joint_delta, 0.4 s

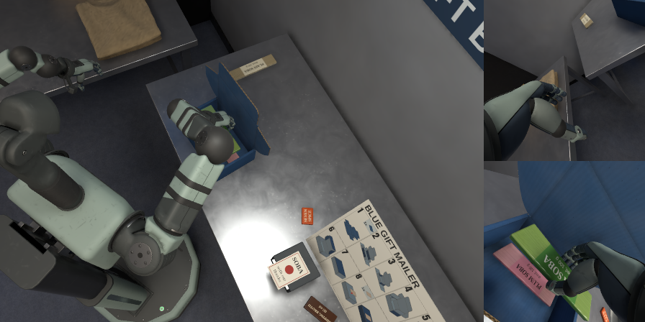R joints 118 3 53 98 67 11 23, 531 -61 931, -1 -1 -100, 94 -34 0, 43, tips 14 12 105, 18 68 105, 4 68 105, -10 68 102. L joints 111 98 80 128 68 14 -64, 398 400 958, 0 1 -100, -100 1 0, 70, tips 13 2 104, 18 -81 106, 3 -80 106, -10 -81 102. Torso joints 734. Base. Camera 56 -449 2097, 33 20 -92, 59 -81 4

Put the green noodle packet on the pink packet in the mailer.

R399456442426445562499485t501521496i499487499m500495499r500496499 L500500500500500500500501t500500500i500500500m500500500r500500500 B500500500
